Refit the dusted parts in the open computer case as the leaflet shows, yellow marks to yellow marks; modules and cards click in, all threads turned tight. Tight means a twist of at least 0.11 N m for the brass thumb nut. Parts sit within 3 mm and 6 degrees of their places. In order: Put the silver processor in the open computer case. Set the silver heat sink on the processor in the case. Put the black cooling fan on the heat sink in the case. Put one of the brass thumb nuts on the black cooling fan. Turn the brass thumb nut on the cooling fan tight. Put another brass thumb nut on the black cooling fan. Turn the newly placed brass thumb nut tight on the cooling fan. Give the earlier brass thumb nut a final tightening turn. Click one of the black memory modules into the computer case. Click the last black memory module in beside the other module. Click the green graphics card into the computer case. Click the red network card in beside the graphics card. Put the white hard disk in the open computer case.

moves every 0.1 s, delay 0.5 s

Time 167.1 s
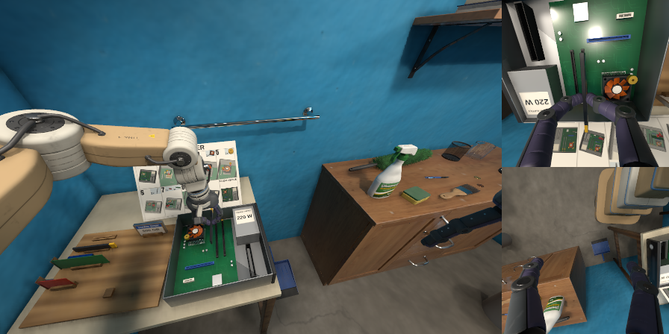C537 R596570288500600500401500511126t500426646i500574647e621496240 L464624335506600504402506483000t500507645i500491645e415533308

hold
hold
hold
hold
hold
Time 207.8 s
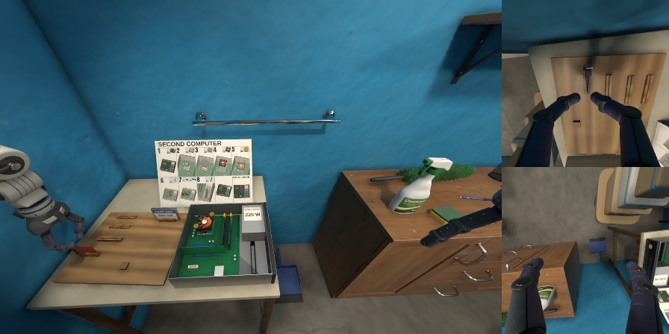C537 R596570288500600500401500511126t500426646i500574647e622496240 L358625320500600497502503600015t500516646i500485647e365535273

L501508499499501500500
L500515499
L500519499e501513506
L501517499e500514503
Re499500502 L501511498e500510501
L501504499
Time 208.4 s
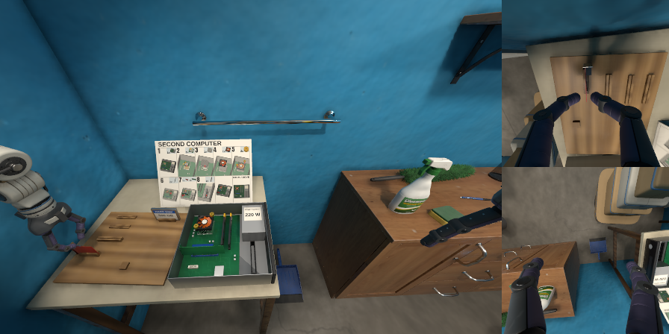C537 R596570288500600500401500511126t500426646i500574647e622496240 L358627320500600496502504600015t500516646i500485647e365535273

L500500499
hold
hold
hold
L501499499t500495500i500506500
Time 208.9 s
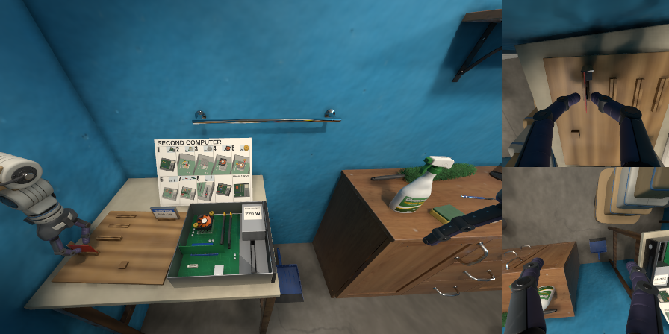C537 R596569288500600500401500511126t500426646i500574647e622496240 L358634319500600496503504600015t500516646i500485647e366539275

hold
L500499500t500495500i500506500
Lt500495500i500506500
Lt500495500i500506500
Lt500495500i500502499
Lt500498499i500506497
Lt500490494i500519490
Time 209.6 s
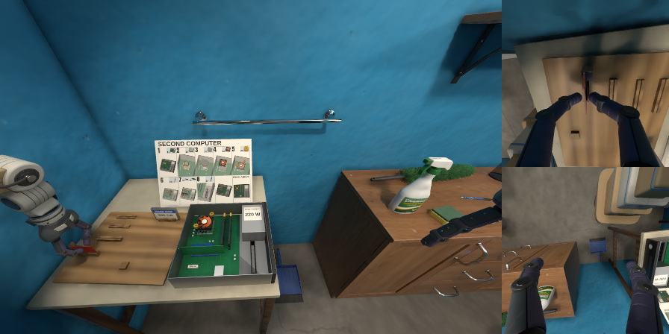C537 R596570288500600500401500511126t500426646i500574647e622496240 L358635320500600496502504600008t500513646i500488647e367540275

L501497499t500482489i500530482
L501492499t500479486i500534477
L501483499
L501470499t500479488
L502459498i500533478
L506453498
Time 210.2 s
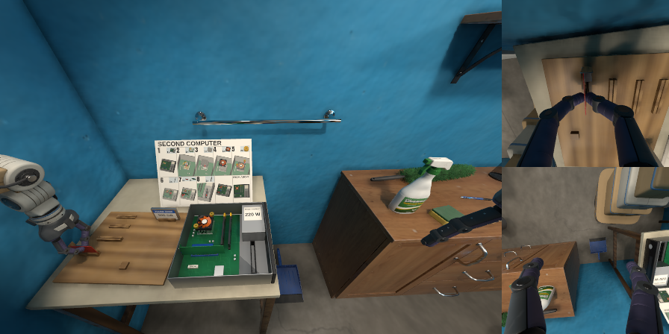C537 R596570288500600500401500511126t500426646i500574647e622496240 L358635320500600496502504600000t500507646i500493647e367540276

L512456498e500481496
L526467496499500501500e502479498
L539480494499499502500e503483500
L551490492499499502500e504490504
L560496492499499502500e508491511
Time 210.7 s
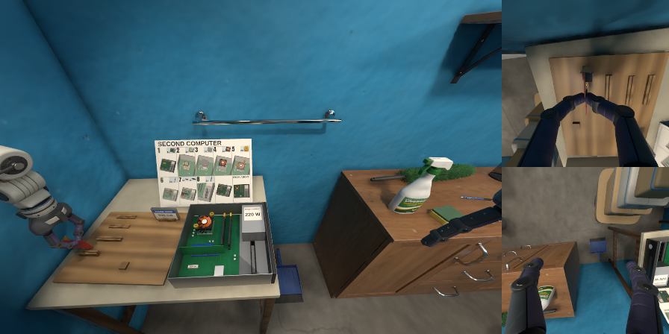C537 R596570288500600500401500511126t500426646i500574647e622496240 L358624320500600496503504600000t500506645i500494646e365536273

L565499492499498502500
L566499492499498502500
L566499491e526484529
L566499491500499501500e533481532
L566499491500498501500
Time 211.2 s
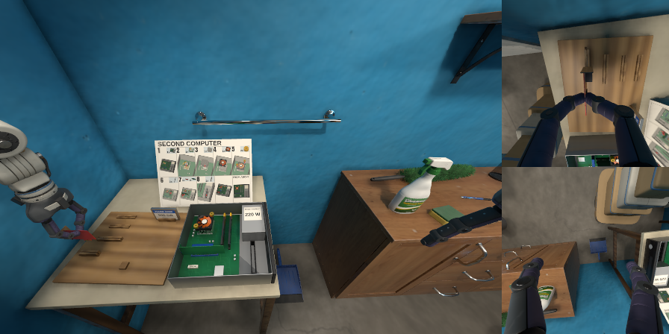C537 R596570288500600500401500511126t500426646i500574647e622496240 L373610318497600496502504600000t500506645i500494646e365528271

L567500491499498501500
L567500491499498501500
L566500491499499501500
L562501492499499501500e558495527
L555504492499499501500e556494520
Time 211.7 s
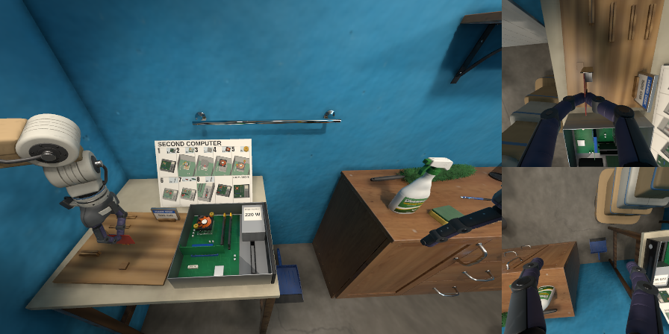C537 R596570288500600500401500511126t500426646i500574647e622496240 L406610315492600496499504600000t500506645i500494646e376521283

L541515494
L527527495500499500500
L513536498
L504539499
L499531499
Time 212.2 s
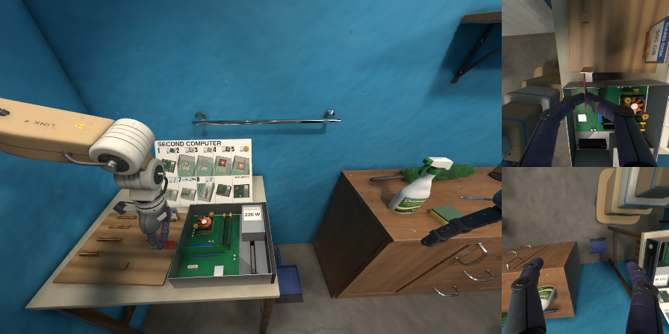C537 R596570288500600500401500511126t500426646i500574647e622496240 L439611311488599495496505600000t500506645i500494646e402517300

L499521499
L499509499
hold
hold
hold
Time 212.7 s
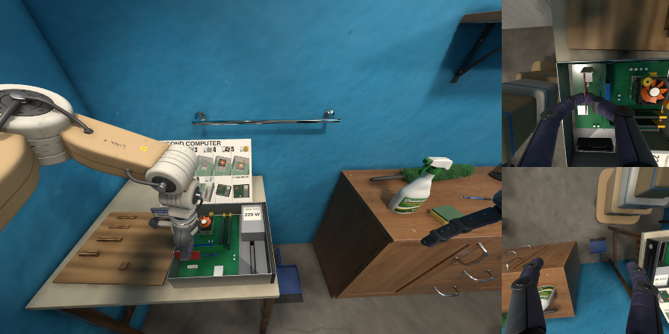C537 R596570288500600500401500511126t500426646i500574647e621496240 L452625310487599494495505600000t500506645i500494646e417526307

hold
hold
hold
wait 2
L497499499
hold
